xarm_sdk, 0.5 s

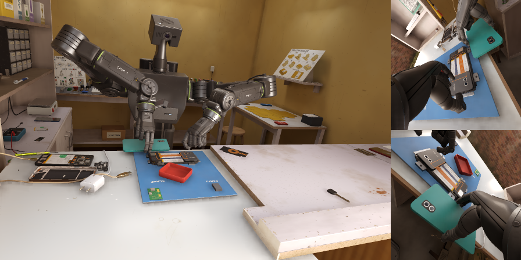R 399 -38 24, -12 -10 -99, 98 14 -13, 72, tips 12 -3 105, 19 82 105, 5 82 105, -9 36 47, -19 35 43. L 461 128 41, -1 3 -100, -49 87 3, 22, tips 13 -15 90, 14 -63 91, 5 -37 62, -8 -34 55, -18 -33 50. Base. Camera 1260 -37 375, -93 19 -31, 16 98 12
right.set_servo_cartesian([399.0, -38.1, 24.3, -172.4, 4.4, 99.0])
right.set_gripper_position(760)
right.move_thumb(12.0, -2.7, 104.7)
right.move_index(19.4, 81.9, 105.1)
right.move_middle(5.0, 82.0, 105.3)
right.move_ring(-8.9, 35.8, 46.6)
right.move_little(-18.6, 35.4, 42.8)
left.set_servo_cartesian([461.4, 128.4, 40.9, 178.4, 0.2, -150.6])
left.set_gripper_position(231)
left.move_thumb(13.0, -15.4, 90.3)
left.move_index(13.5, -63.0, 91.1)
left.move_middle(5.2, -36.7, 62.2)
left.move_ring(-8.4, -34.3, 55.3)
left.move_little(-17.8, -33.1, 50.0)
base.move(0.0, 0.0, 0.0)

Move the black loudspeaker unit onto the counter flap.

right.set_servo_cartesian([398.8, -39.1, 20.3, -171.4, 4.6, 99.1])
right.set_gripper_position(601)
right.move_thumb(13.7, 32.3, 102.7)
right.move_index(18.3, 63.2, 106.2)
right.move_middle(4.8, 65.4, 104.5)
right.move_ring(-9.0, 36.0, 46.3)
right.move_little(-18.1, 34.7, 42.6)
left.set_servo_cartesian([488.4, 8.6, 36.9, 178.2, -0.1, -168.0])
left.set_gripper_position(221)
left.move_thumb(13.4, -16.1, 90.5)
left.move_index(13.3, -62.7, 91.0)
left.move_middle(5.2, -36.8, 62.9)
left.move_ring(-8.3, -33.8, 55.2)
left.move_little(-17.9, -32.9, 50.1)
base.move(0.0, 0.1, 0.0)
